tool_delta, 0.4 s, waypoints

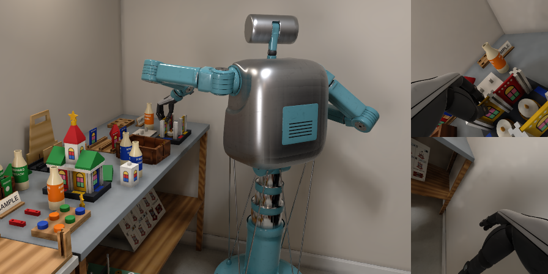R 495 664 2029, 4 100 -8, -49 9 87, 96, tips 15 -12 123, 21 106 124, 4 106 125. L -182 561 1979, -4 100 1, 95 4 -31, 0, tips 15 -38 124, 22 -53 125, 4 -53 125. Base. Camera 664, 1 31 95, 100 -4 0

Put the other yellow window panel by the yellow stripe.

R500500500 L500500503500500500501t499490497i499506498m500504498 B500500500
